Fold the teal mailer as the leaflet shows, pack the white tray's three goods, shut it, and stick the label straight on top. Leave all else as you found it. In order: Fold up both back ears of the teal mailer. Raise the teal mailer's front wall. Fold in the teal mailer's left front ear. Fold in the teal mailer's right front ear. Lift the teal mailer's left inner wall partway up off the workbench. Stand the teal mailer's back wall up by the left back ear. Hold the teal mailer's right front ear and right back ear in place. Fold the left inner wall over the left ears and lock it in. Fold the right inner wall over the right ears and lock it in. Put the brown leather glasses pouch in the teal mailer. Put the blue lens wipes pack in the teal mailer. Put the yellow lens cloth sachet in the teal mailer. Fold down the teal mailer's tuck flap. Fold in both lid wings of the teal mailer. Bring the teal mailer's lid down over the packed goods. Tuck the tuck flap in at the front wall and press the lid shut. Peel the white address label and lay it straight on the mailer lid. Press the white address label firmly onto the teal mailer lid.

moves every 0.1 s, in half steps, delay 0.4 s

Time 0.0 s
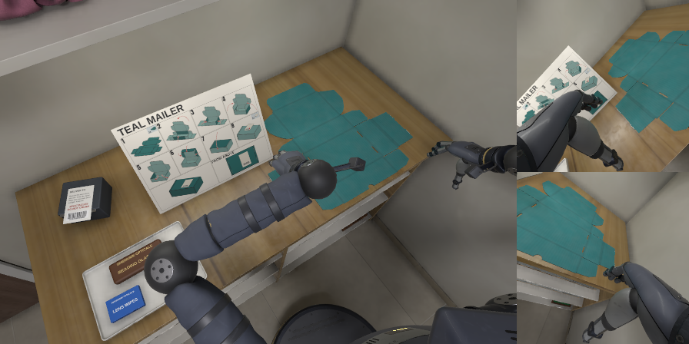C560 R637689357500600500470500595096t515488623i521606624m504606625r487607622l472604602e701638276 L522667337500600500530500405096t515512623i521394624m504394625r487393622l472396602e460638276

hold
E509500
E532499
E565497
E599495
E624494
E638494
E637494
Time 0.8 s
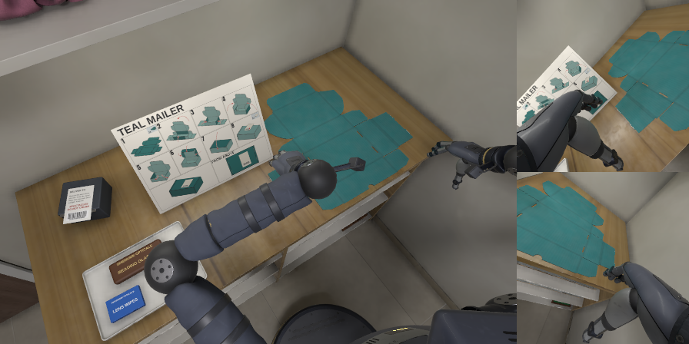C560 R637689357500600500470500595096t515488623i521606624m504606625r487607622l472604602e701638276 L522667337500600500530500405096t515512623i521394624m504394625r487393622l472396602e460638276

E622494
E595496
E559497
hold
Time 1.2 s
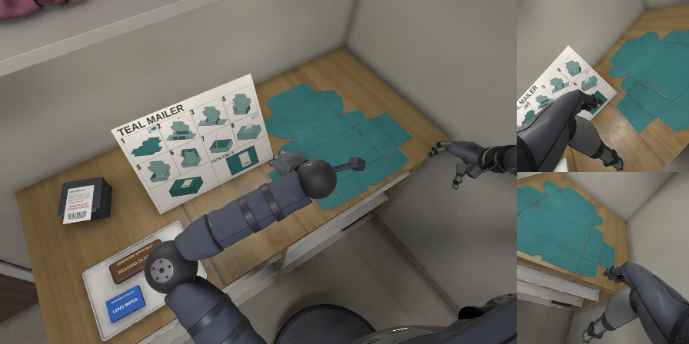C560 R637689357500600500470500595096t515488623i521606624m504606625r487607622l472604602e701638276 L522667337500600500530500405096t515512623i521394624m504394625r487393622l472396602e460638276

hold
hold
hold
hold
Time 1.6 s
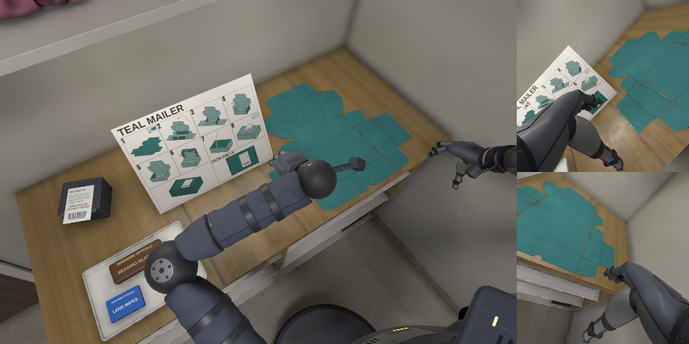C560 R637689357500600500470500595096t515488623i521606624m504606625r487607622l472604602e701638276 L522667337500600500530500405096t515512623i521394624m504394625r487393622l472396602e460638276

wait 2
R500494500e500494500 L500494500e500494500
R500482500e500482500 L500482500e500482500
R500468500e500468500 L500468500e500468500
R499458498e500460500 L499458498e500460500
R499448498e500456500 L499448498e500454500
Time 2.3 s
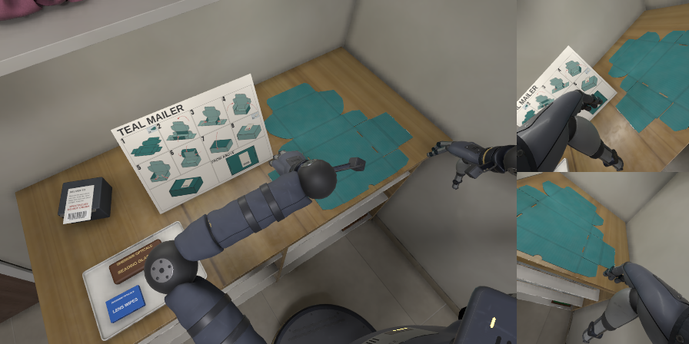C560 R637689357500600500470500595096t515488623i521606624m504606625r487607622l472604602e701638276 L522667337500600500530500405096t515512623i521394624m504394625r487393622l472396602e460638276

R500446500e500456500 L500446500e503452500
R500454500e500458500 L500454500e501456502
R500460500e500458500 L502460499e500460500
R500460500e500460500 L500460500e500460500
